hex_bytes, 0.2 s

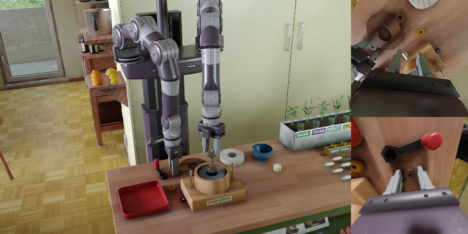R -45 791 1224, 1 100 0, -26 0 96, 42. L 109 684 1178, 0 100 1, 82 0 -57, 39. Base. Camera 807, -2 41 91, 100 5 0

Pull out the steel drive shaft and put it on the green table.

8008008008008008008D069F8C06617F8808521953800800800
